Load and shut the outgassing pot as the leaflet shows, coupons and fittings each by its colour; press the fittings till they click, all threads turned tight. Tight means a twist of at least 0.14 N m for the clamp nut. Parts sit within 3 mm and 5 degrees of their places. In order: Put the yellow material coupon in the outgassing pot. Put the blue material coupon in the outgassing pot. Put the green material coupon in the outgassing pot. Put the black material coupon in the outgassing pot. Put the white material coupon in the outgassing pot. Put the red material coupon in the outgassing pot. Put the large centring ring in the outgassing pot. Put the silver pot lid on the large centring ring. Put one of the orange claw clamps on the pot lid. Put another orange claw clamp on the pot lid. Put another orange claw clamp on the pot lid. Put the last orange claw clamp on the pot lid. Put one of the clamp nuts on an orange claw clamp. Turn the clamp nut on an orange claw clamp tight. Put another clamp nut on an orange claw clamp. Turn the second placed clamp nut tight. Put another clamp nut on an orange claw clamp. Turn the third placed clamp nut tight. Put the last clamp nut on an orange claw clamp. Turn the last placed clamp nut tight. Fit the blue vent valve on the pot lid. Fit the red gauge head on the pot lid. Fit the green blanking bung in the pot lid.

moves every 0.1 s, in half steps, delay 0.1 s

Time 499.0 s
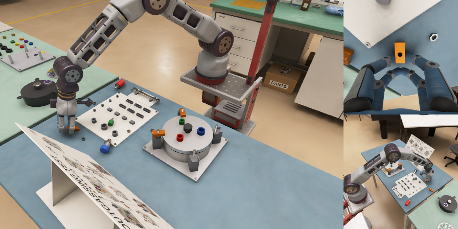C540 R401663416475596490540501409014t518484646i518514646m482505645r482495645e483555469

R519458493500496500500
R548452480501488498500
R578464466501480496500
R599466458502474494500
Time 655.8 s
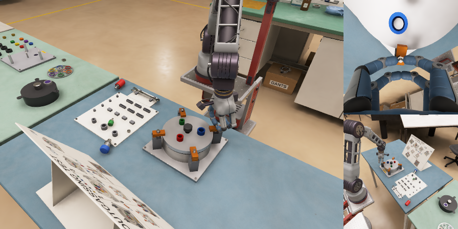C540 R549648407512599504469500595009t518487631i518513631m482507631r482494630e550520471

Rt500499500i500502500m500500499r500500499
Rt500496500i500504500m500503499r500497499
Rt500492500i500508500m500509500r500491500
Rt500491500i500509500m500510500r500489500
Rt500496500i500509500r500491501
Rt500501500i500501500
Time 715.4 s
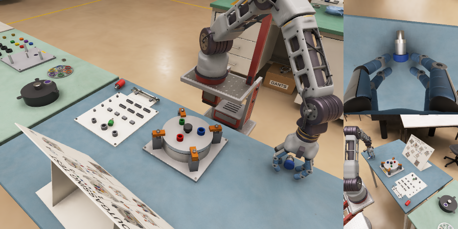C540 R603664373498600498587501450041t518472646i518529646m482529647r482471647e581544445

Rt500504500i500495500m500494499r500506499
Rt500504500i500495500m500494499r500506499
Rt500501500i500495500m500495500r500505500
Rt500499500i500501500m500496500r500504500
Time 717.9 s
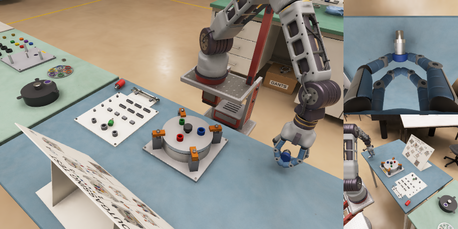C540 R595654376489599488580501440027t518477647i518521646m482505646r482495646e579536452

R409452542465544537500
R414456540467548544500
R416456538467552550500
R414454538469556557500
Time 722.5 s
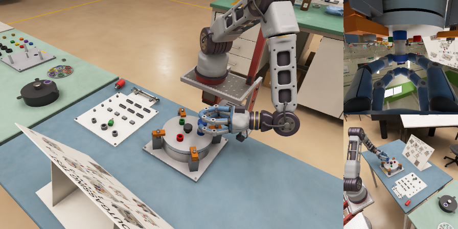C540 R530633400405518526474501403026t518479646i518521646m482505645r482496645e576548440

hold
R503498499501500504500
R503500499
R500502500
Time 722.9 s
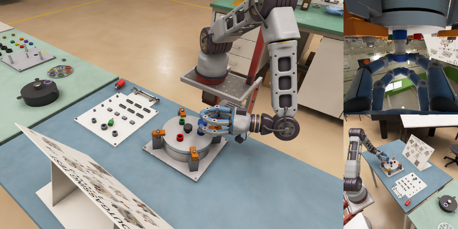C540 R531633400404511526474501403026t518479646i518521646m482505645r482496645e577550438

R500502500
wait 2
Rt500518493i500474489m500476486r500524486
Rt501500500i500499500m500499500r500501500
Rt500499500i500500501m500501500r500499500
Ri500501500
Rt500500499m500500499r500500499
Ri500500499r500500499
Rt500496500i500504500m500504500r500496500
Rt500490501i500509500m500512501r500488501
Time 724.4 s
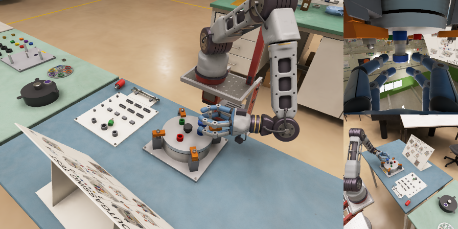C540 R531633400404510526474501403050t518466647i518532647m482522647r482478647e577551437

Rt500503500i500497500
hold
Rt500503500
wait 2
R499474502
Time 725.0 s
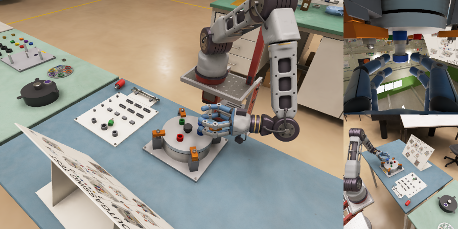C540 R531633400404510526474501403044t518470647i518530647m482529647r482471647e577551437

R493452510499502497500t500501500i500499500
R471458543495514488500
R447482575494526479500
R433498598491532476500
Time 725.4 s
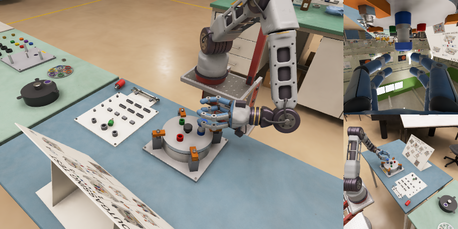C540 R528626404406515530470500405042t518471647i518529647m482529647r482471647e574544443

R430510606487534475500
R430516608484538472500
R427518609480542471500
R427516611476546469500
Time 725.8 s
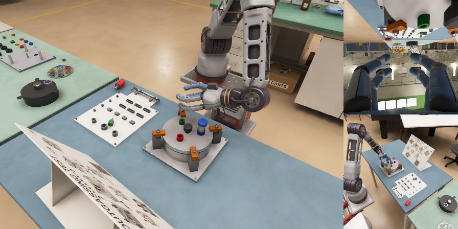C540 R513628427421535550447501415041t518471647i518529647m482529647r482471647e560532453

R425516610472548470500
R423518610467550471500
R422520607464552474500
R421520603461552477500
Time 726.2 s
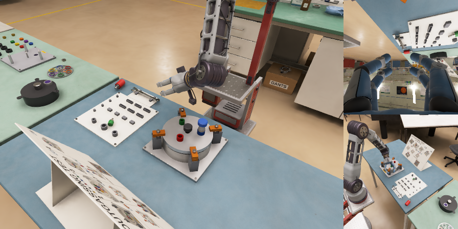C540 R498633451452562563421500439041t518471647i518529647m482529647r482471647e543522470

R423520597460552481500
R420518594460550487500
R416520591459550491500
R412522592458550495500
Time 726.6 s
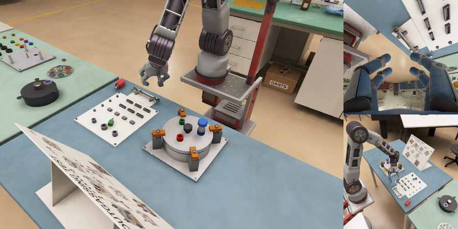C540 R482639473487584553403501475041t518471647i518529647m482529647r482471647e530516489

R410526591458548499500
R409526588461544502500
R409524587465540506500
R411526583468538509500
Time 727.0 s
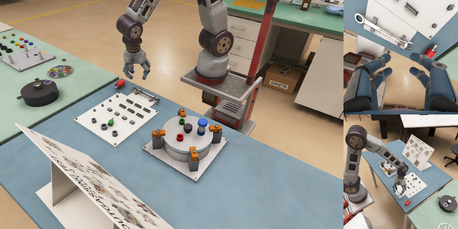C540 R463644491504597525401501511041t518471647i518529647m482529647r482471647e519516503

R416530578472534510500
R437538558480526508500
R464546533488516505500
R484538512495508503500
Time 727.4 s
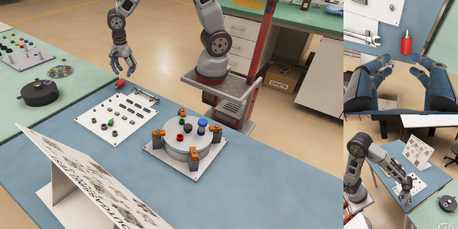C540 R445651506502600503407501535041t518471647i518529647m482529647r482471647e508520513

hold
R501502498499500502500
hold
R502500501
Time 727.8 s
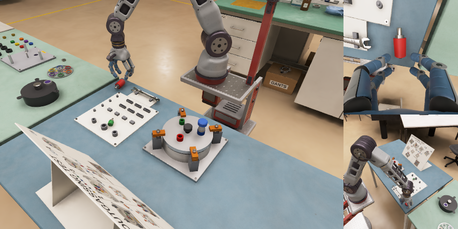C540 R443656508501600501408501539041t518471647i518529647m482529647r482471647e504522514

hold
R500510500
R501524498
R501532498
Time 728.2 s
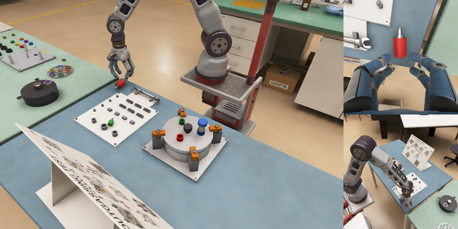C540 R443657508501600500408501539041t518471647i518529647m482529647r482471647e503522514

R502528501502500501500
R500524500
R500518500
R500510500
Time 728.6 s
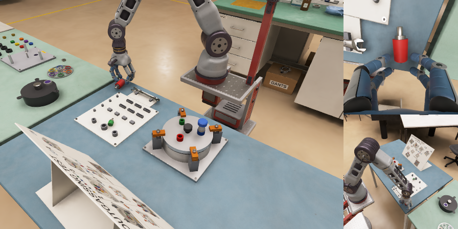C540 R444663508501600501408501539041t518471647i518529647m482529647r482471647e499525514

hold
hold
Rt500503500i500498500m500498500r500503500
Rt500505500i500495500m500495500r500506500
Rt500505500
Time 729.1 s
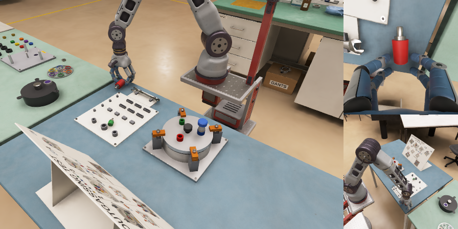C540 R444664508501600501408500539041t518472647i518528647m482528647r482472647e498525514

Rt500505500i500495500m500495500r500506500
Rt500505500i500495500m500495500r500506500
Rt500505500i500495500m500495500r500506500
Rt501500500i500500499m500495500r500506500
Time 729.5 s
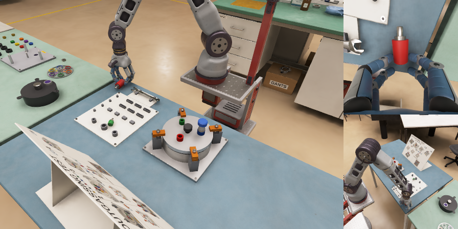C540 R444664508501600501408500539029t518478647i518523647m482523647r482479647e498525514

Rm500495500r500506500
Ri500500499m500495500r500506499
Rm500495500r500506499
Ri500501501m500495500r500506500
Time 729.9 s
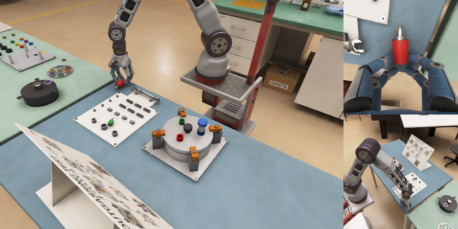C540 R444664508501600501408500539030t519477647i518524646m482517647r482486647e498525514

Rm500495500
Rm500495500r500505500
Rm500495500r500505500
Rm500495500
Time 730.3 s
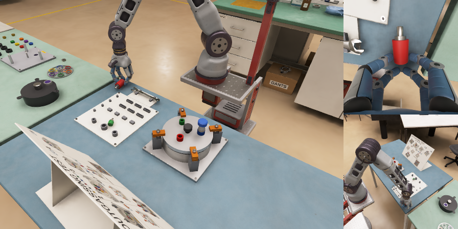C540 R444664508501600501408500539031t519477647i518525647m482511647r482492647e498525514

Rm500495500r500503500
Rt499506498i500491497m500493496r500507496
Rt499514495i500481493m500483491r500517490
Rt500520492i500472489m500476485r500526484
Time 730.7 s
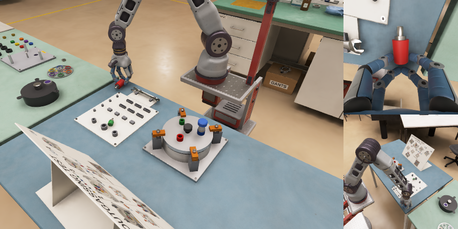C540 R444664508501600501408500539029t519478647i518524647m482507647r482494647e498525514

Rm500475486
Rm500476486
Rr500524486
hold
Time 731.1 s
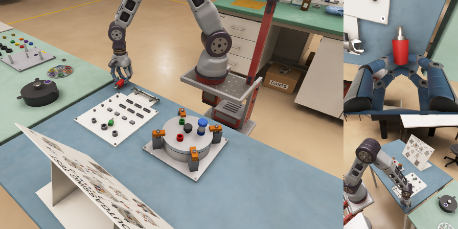C540 R444664508501600501408500539026t519480646i518522646m482506646r482496645e498525514

hold
R502476494501502498500
R510454482505508497500
R528446450513518494500
R547452418521530488500
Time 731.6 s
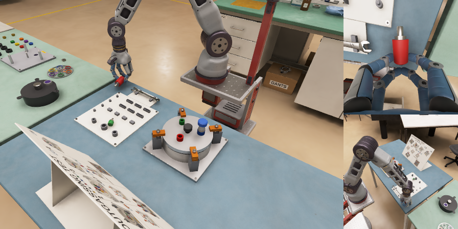C540 R445658505503600504410501543026t519480646i518522646m482506646r482496645e502523513

R557458401526538483500
R561464394528542479500
R562466390527544473500
R561466389527548469500
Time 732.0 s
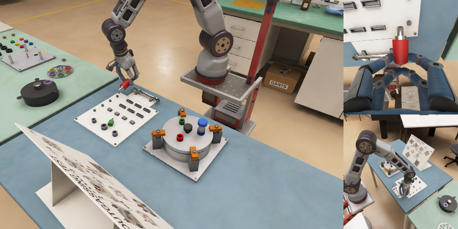C540 R458649484519596521425500567026t519480646i518522646m482506646r482496645e508522500

R559466389526552464500
R557466388525556462500
R554468389520560456500
R551470392516562450500
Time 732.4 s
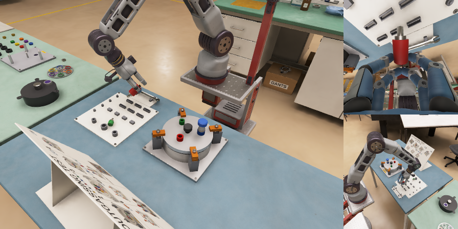C540 R472641460551582525457499590025t519480646i518522646m482506646r482496645e503529486

R551470394510562449500
R550470396504562449500
R551470401499562449500
R550472403495560450500
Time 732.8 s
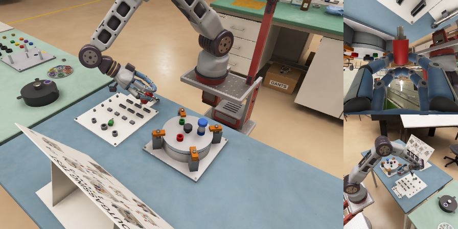C540 R485633437583556500501499600025t519480646i518522646m482506646r482496645e494538479

R552472403487556454500
R551474405484554457500
R553474406484552464500
R555474406483548467500
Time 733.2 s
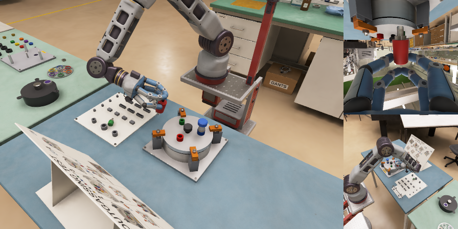C540 R497626415589526463539499592025t519480646i518522646m482506646r482496645e493541476

R556476411482544471500
R550486417483540476500
R536508440487528483500
R520530464490518491500
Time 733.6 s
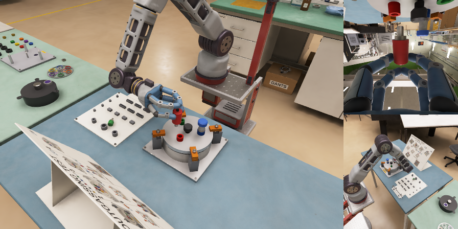C540 R509621396577503437563499577025t519480646i518522646m482506646r482496645e498540471

R507526485
R501510496498506499500
hold
hold
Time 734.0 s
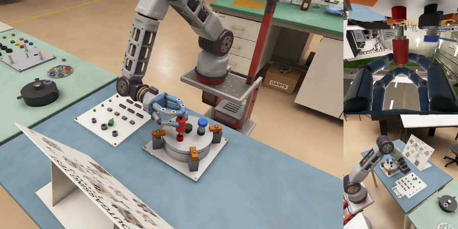C540 R511625393573499432568499573025t519480646i518522646m482506646r482496645e498543466

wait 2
R500504500
R501508498499500502500
R501512498
R500512500
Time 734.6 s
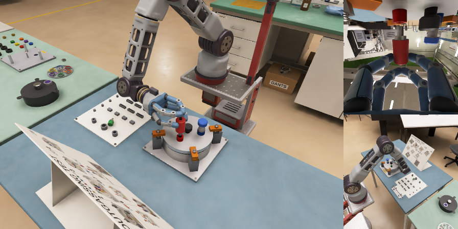C540 R510626393573499432568500573025t519480646i518522646m482506646r482496645e497544466

R500510500
R500506500
hold
hold
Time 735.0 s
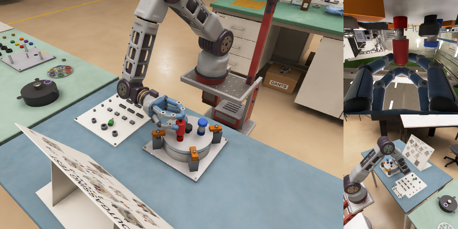C540 R511628392573499432568500573025t519480646i518522646m482506646r482496645e497545465

hold
R500504500t500527487i500463482m500466477r500534476
R500506500t500533482i500456474m500459468r500541467
R500506500t500533481i500455473m500459467r500541466
R502508501
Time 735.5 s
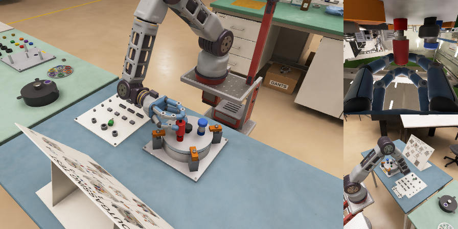C540 R510629392573499432568500573024t519481646i518522646m482506645r482497645e496546465

R502508501502500501500
R500508500503498503500
R500508500504498506500
R501512498506500506500
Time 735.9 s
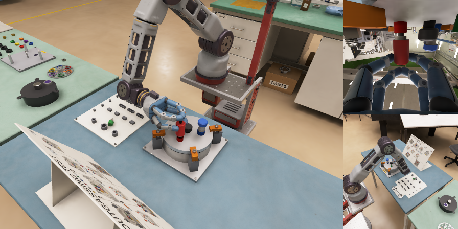C540 R510630392574501432568501574024t519482645i518522646m482506645r482497645e496546465

R503514499508500507500
R502516501508500507500
R502518501506500506500
R502514501506500506500
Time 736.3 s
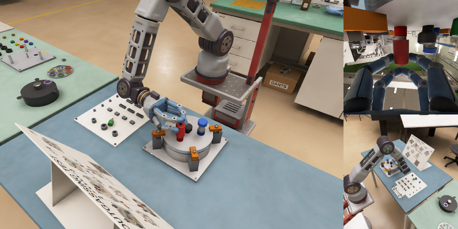C540 R511632392573507432568500573024t518482645i518522646m482506645r482497645e497545465

R500514500
hold
hold
R499510502499500497500
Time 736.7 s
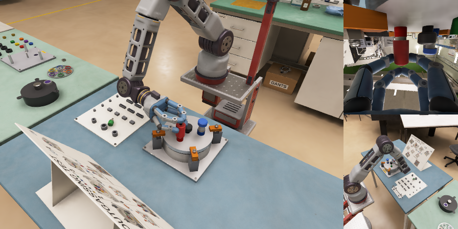C540 R511632392573509433568500574024t518482645i518522646m482506645r482497645e498544466

R499504504496500494500
R497500503492500491500
R497498503490500491500
R497498503494500494500
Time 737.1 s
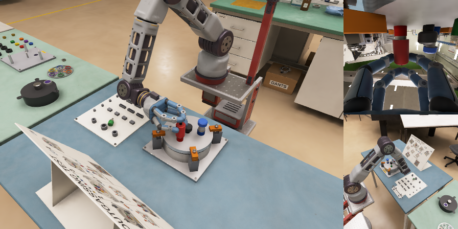C540 R511631392573502432568500574024t519482645i518522646m482506645r482497645e497546465

R499498502
hold
R499500502
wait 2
R499502502t500517493i500474490m500476487r500523486
Rt500499500i500499500m500499500r500501500
Ri500501500m500501500r500499500
R500500500
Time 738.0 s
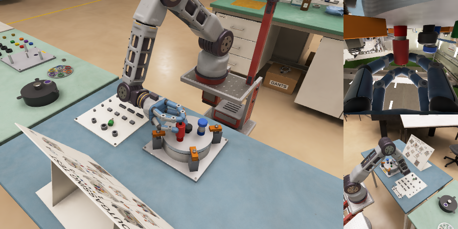C540 R511631393574499432568500574028t519479646i518523646m482507646r482495646e495547464

Rt500501499m500500499r500500499
Rt500500499i500500499m500500499
Rt500496500i500504500m500504500r500496500
Rt500490500i500509500m500512500r500488500
Rt500489501i500510501m500517501r500483501
Rt500493501i500506501m500516501r500482501
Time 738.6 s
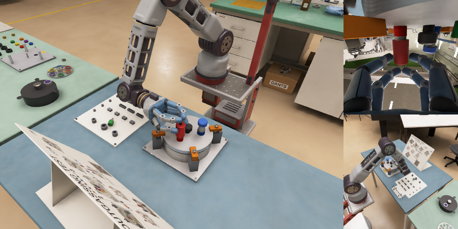C540 R511631392573500432568500573037t519474646i518527646m482512646r482491646e495547464

Rt499499501i500501501r500487501
Rt499502500i500498500
Rt500503500i500497500
Rt500503500i500497500
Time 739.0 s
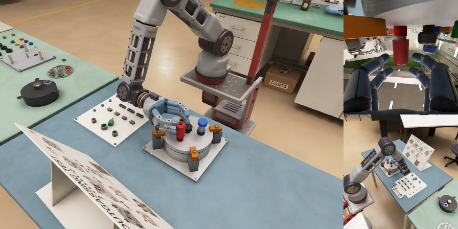C540 R511631392573500432568500573046t518470646i518532647m482528647r482473647e495547464

Ri500497500
hold
Ri500498500
R500486500
R500462500
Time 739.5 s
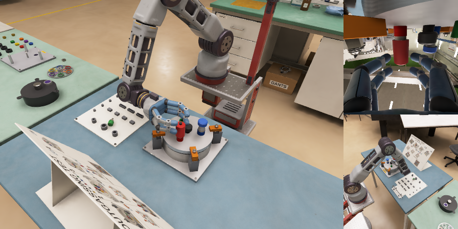C540 R511631392573500432568500573041t518472646i518529647m482528647r482472647e495547464

R487450506511500512500t500503500i500496500m500496500r500504500
R463456518532500538500t500505500i500494500m500495500r500505500
R443474528552500561500m500495500
R433504531564502575500t500503499i500494498m500494498r500506498
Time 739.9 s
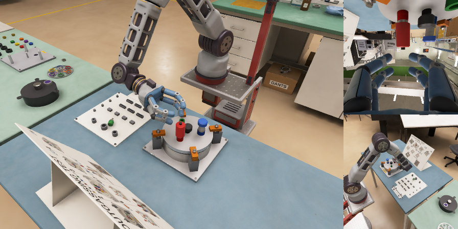C540 R505623395571524434568501574033t518475646i518524647m482525647r482476647e502536472

R435520527557488577500t500511497i500483495m500483495r500517495
R447520521543456568500t500501499i500497499m500497499r500503499
R460520514528426557500t500506499i500492498m500492498r500508498
R470520516516408547500t500495502i500509503m500509503r500491503
